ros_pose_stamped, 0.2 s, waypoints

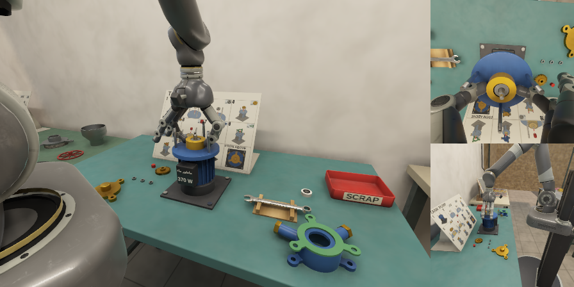R 467 158 160, 0 0 -100, -38 92 0, 53, tips 0 -41 167, 30 114 165, 0 35 164, -30 114 165. Camera 104 -285 371, 66 66 -36, 70 -71 -2
pose: {position: {x: 0.4669, y: 0.1578, z: 0.1599}, orientation: {x: 0.194, y: -0.981, z: -0.002, w: 0.001}}
gripper: {position: 0.0530}
thumb: {thumb_x: 0.0000, thumb_y: -0.0409, thumb_z: 0.1669}
index: {index_x: 0.0303, index_y: 0.1139, index_z: 0.1654}
middle: {middle_x: 0.0000, middle_y: 0.0354, middle_z: 0.1642}
ring: {ring_x: -0.0303, ring_y: 0.1138, ring_z: 0.1654}

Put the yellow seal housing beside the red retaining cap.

pose: {position: {x: 0.4667, y: 0.1576, z: 0.1600}, orientation: {x: 0.194, y: -0.981, z: -0.002, w: 0.001}}
gripper: {position: 0.0383}
thumb: {thumb_x: 0.0000, thumb_y: -0.0343, thumb_z: 0.1640}
index: {index_x: 0.0303, index_y: 0.1059, index_z: 0.1704}
middle: {middle_x: 0.0000, middle_y: 0.0274, middle_z: 0.1610}
ring: {ring_x: -0.0303, ring_y: 0.1058, ring_z: 0.1704}
